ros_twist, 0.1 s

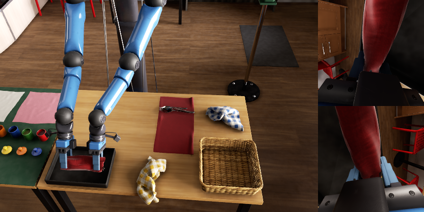R 813 -96 76, 56 3 -83, 83 5 56, 43. L 804 52 75, 56 3 -83, -83 -4 -56, 31. Base. Camera 1430 468 1156, -68 -13 -72, -16 99 -3

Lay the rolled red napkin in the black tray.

right_twist: {linear: {x: -0.001, y: 0.000, z: -0.081}, angular: {x: 0.00, y: 0.00, z: 0.00}}
right_gripper: {position: 0.037}
left_twist: {linear: {x: -0.001, y: 0.000, z: -0.087}, angular: {x: 0.00, y: 0.00, z: 0.00}}
left_gripper: {position: 0.025}
cmd_vel: {linear: {x: 0.000, y: 0.000}, angular: {z: 0.00}}
